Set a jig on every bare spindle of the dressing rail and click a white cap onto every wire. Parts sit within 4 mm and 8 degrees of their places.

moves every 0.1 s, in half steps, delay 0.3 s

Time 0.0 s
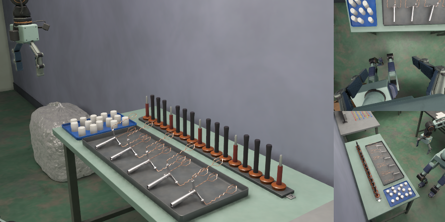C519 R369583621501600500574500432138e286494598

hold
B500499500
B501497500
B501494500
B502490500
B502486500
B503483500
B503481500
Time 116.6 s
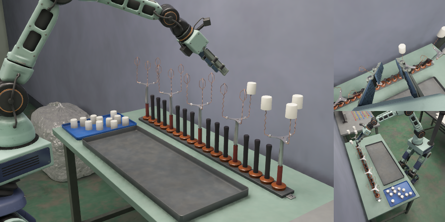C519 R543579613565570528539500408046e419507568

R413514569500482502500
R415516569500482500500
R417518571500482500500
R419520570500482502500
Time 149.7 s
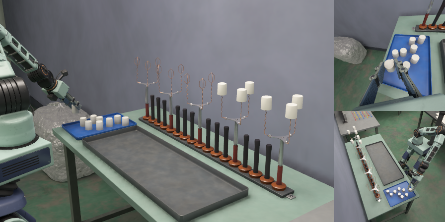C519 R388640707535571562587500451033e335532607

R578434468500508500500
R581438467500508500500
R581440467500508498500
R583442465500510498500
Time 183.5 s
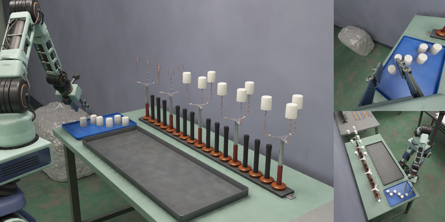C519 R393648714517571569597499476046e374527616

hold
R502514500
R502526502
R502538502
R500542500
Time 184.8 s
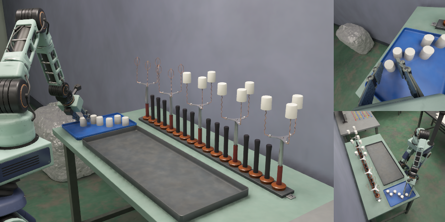C519 R394661715516571569597500477046e376536622

R500500500500502500460
R500500500500500500460
R500500500500500500463
hold
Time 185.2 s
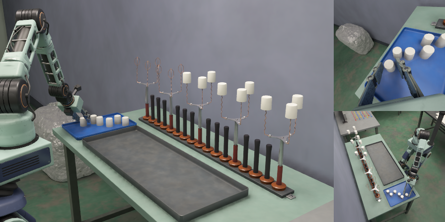C519 R394661715517571569597500476042e376536623

hold
hold
hold
R500482500
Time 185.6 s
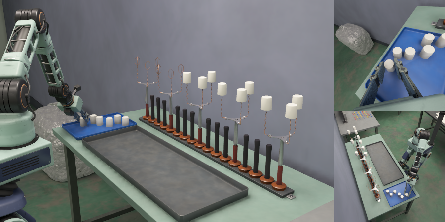C519 R394661715517571569597500476032e375536623

R502458500
R506428499
R512406498500498500500
R531400495
R550404492
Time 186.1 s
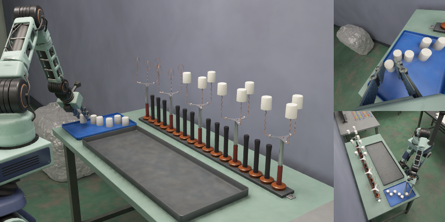C519 R394655715517571569597500476032e375533621

R560412492
R569418489
R573422490500504500500
R579424489500508500500
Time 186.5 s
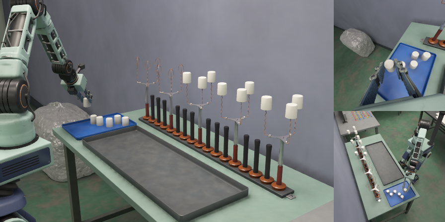C519 R402634713516571569597500477032e379520609

R579428487500512500500
R583430488500514500500
R585432488500514500500
R587436486500514498500
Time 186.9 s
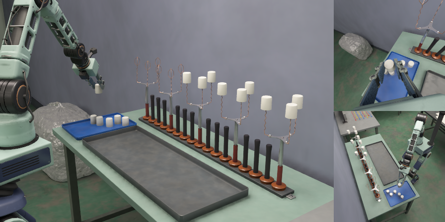C519 R418616710519571568596500473032e387512599

R588438484500514498500
R590438485500516500500
R592440485500514500500
R594442483500514500500
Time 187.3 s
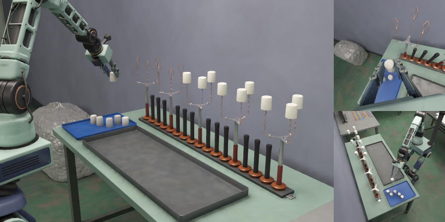C519 R437602707526571566593500463032e389508592

R594448483502514500500
R594452483502516498500
R598454482500516498500
R599458480500514498500
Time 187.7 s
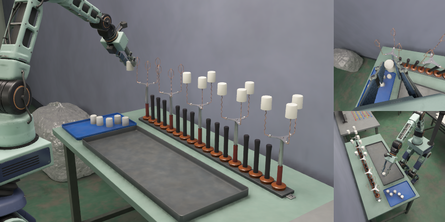C519 R458588703533571562588500453032e393506589

R601464480500512498500
R603468481500512500500
R605472479500514500500
R603478479500512498500
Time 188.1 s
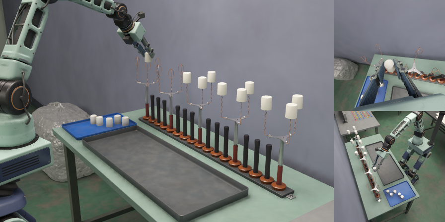C519 R479579698540571558583500444032e398508589

R599492480502512498500
R588506482502512498500
R557518489
R521524495
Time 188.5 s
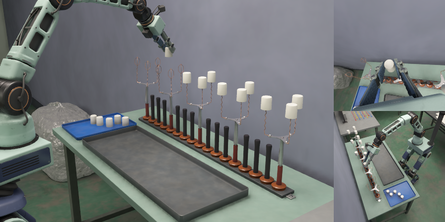C519 R502573693545571554577500436032e408514592

R502516498500502500500
R498506500
hold
hold
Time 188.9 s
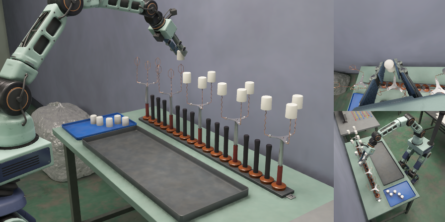C519 R512577691548570553574500433032e415519594

hold
R500516502
R502534502500498500500
R502548502
R500550500
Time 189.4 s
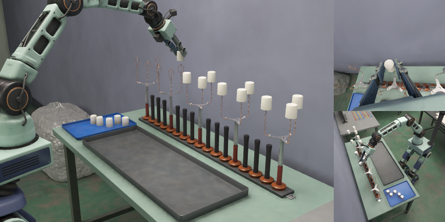C519 R512577691548571552574500433032e415519595

R498546500
R500540500
R500532498
R498528498
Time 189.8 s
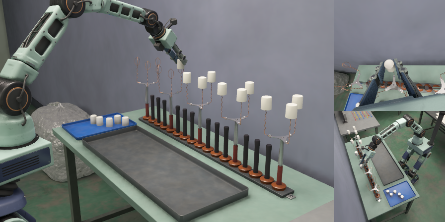C519 R512588691547571553575500433032e416520596

R496528497
R496524499
R494512499
R494500499e493502507
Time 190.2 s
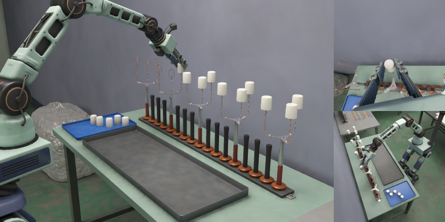C519 R513591691549569554574500433032e417521596

R496492499
R498486500
hold
hold
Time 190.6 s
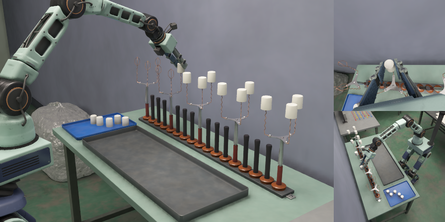C519 R512591691547570553574500433032e417521596

hold
R500498500
hold
hold
hold
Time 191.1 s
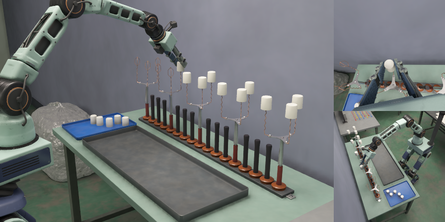C519 R512589691547571553575500433032e416521596

R502506502
R503512505498500502514
hold
hold
hold
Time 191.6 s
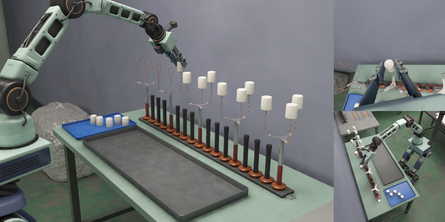C519 R512590691547571552574500433032e416521597

hold
hold
R493484491
R481468481
R456454470
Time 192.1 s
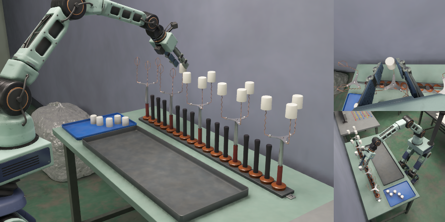C519 R513591692547572552574500433046e417522597

R435454465500498500500
R414480471500494500500
R403516484500492500494
R401544496500492502500
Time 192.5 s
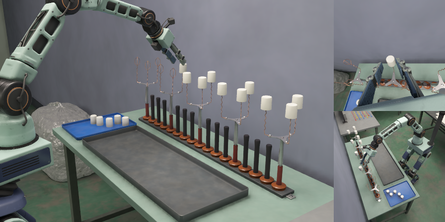C519 R508585688547571552575500433046e412516593

R403554500498492502500
R408558505498490500500
R409560511500486500500
R410562515500486500500
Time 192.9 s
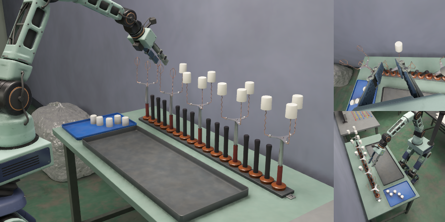C519 R488586684544571555578500437040e401506585

R413560522500486502500
R412562530500484502500
R419564533500484500500
R420564541500484500500
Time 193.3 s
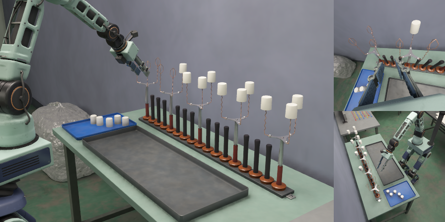C519 R468599686540571559583499444040e396505584

R421562546500486502500
R427564549500488502500
R431566549500492500500
R433574548
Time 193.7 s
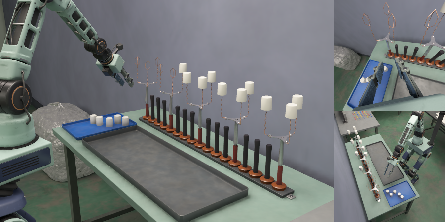C519 R449613694533571563589499455040e396508590

R440578543
R454586531500502500500
R468586523
R484564511
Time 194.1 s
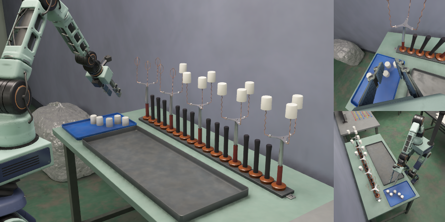C519 R433628705528571565592500460040e391516603

R493540503
R498518500
hold
hold
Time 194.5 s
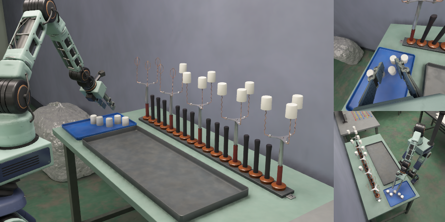C519 R426646711529571564591499459040e388527615

hold
hold
R502512500
R502526500
R502538500
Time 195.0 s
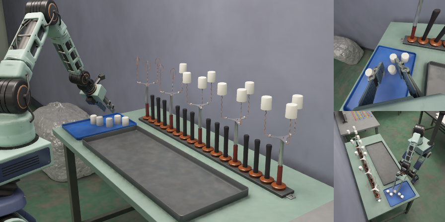C519 R426648711529571564591500459040e388528616

R500542500502500500500
R500536500
R500530498
R498522500
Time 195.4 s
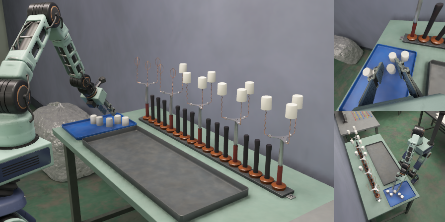C519 R426653711529571564591500459040e390532618

R498518500
R500510500
hold
hold
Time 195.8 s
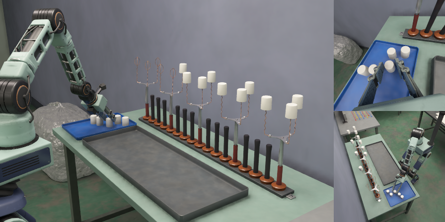C519 R426660711529570565591500459040e392536621

R500498500500500500460
hold
R500500500
hold
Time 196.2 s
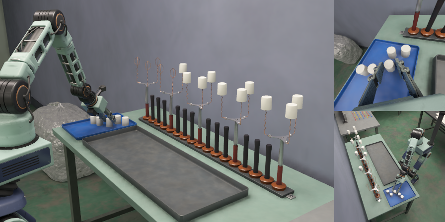C519 R426661711529570565591500459040e392537621

hold
hold
R500482500
R500458500
R504426499
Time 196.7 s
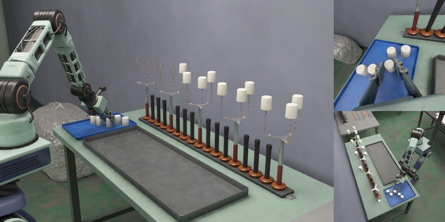C519 R426661711529570565591500459032e392537621

R508402499498498500500
R523394494498494500500
R536398490500494500500
R551404486
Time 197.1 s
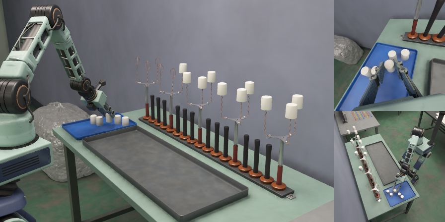C519 R426652711529570565591500459032e391531617

R560408484
R566414483500506500500
R572418482500510500500
R574420480500512500500
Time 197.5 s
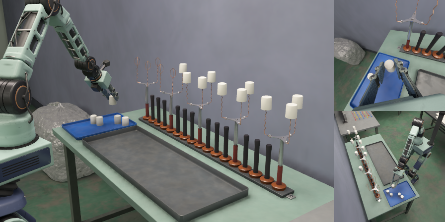C519 R434629708527571566593500462032e394518605

R577420478500514500500
R575420478500512500500
R574420480500512500500
R577420478500514498500
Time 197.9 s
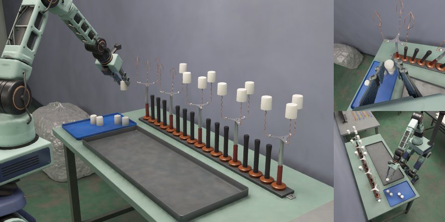C519 R449611704531571564590500457032e396511595

R574422480500516498500
R574420480500518500500
R577424478500520500500
R579436477500520498500
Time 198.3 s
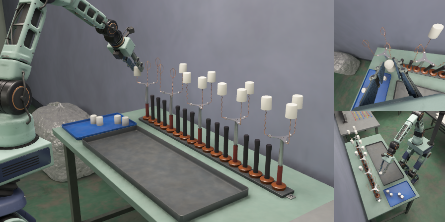C519 R466593698536571560586500448032e396507590

R575454478500518498500e506510515
R551486484
R519514495500504500500
R506516499
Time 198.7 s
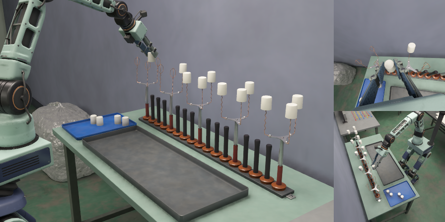C519 R482577693545571555577500437032e397507589

hold
hold
hold
hold
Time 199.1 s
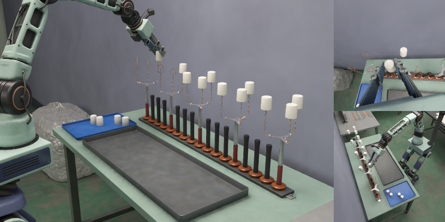C519 R489576691547571552574500433032e398509591

R500516500500500498500
R498534500502500498500
R496548497
R495550495
R491546494
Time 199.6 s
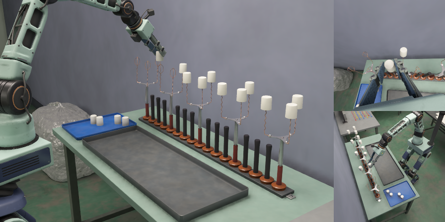C519 R489578691548571552574500433032e398509592

R493542495
R494534497
R498526500
R501524496
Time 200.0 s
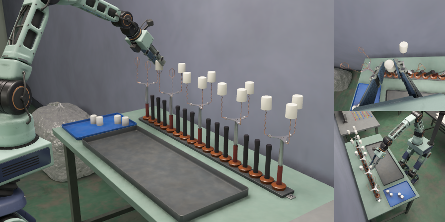C519 R488588690548570553574500433032e398510592

R505520497
R505510497
R505498497
R504492499
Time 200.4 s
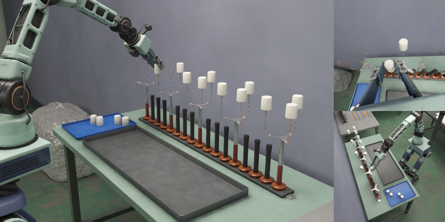C519 R487591690549569554574500433032e399510593

R502486502
R500488500
hold
hold
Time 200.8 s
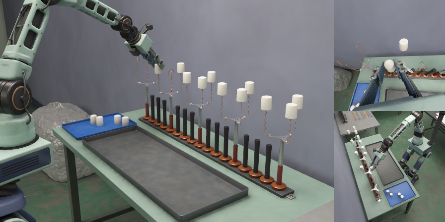C519 R488590690548570553574500433032e399510592

hold
hold
R500504502
R500510502500502500513
hold
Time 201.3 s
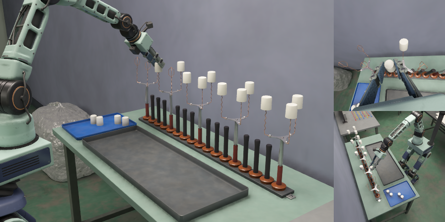C519 R488589690548570553574500433032e398510592

hold
hold
hold
R500502500
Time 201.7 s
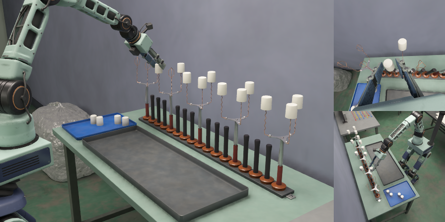C519 R487590690548570553574500432045e398510593

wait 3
R493486491
R483470483
R464454476500492500500
R447456477500484500500
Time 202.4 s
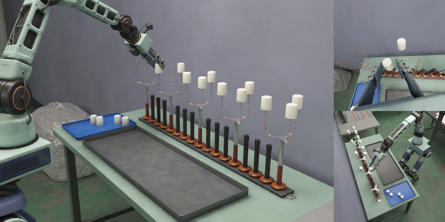C519 R487590690548570552574500432046e398510593

R440496496500476500500
R439544524498472500500
R446574542498470500500
R450582544500470502500
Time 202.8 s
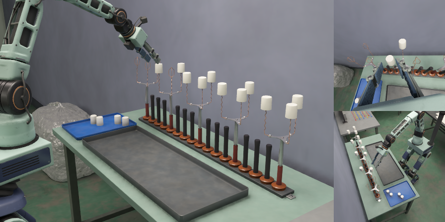C519 R480582686545570555577500437046e394504584

R457580541500468502500
R459574540500464500500
R462566536502462500500
R464560535502462502500
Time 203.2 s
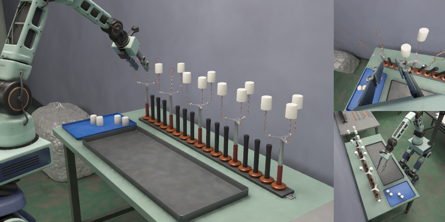C519 R468596693532570563589499455046e402506584

R468556533502462502500
R468556531502462502500
R471556528502462500500
R471558528500464500500
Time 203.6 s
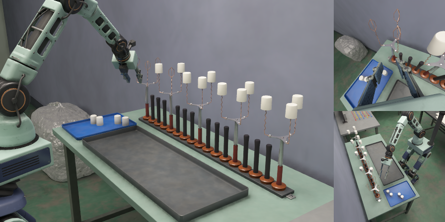C519 R459611701514571569598499481046e420515584

R471568528500464500500
R471578526500464502500e546584530
R478588521502472502500
R483586515502482500500
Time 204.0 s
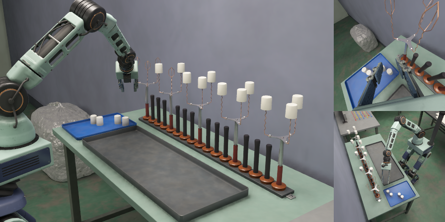C519 R453624708494571570600499509046e436530586

R491568507500490500500
R496540501
R498516498
R500504498
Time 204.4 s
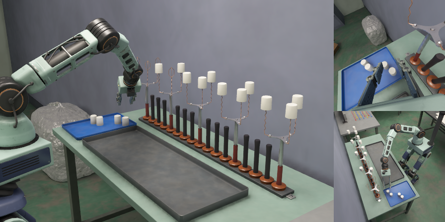C519 R448642713478571567595500530046e445548592

hold
hold
hold
R500514500
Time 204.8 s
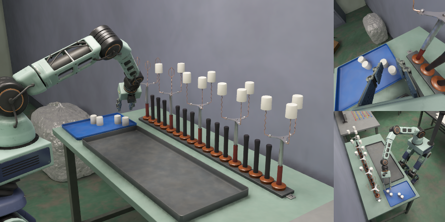C519 R447648713477571567595500532046e446552593

R500528498
R500540498
R502544500
R500540500
R500532500
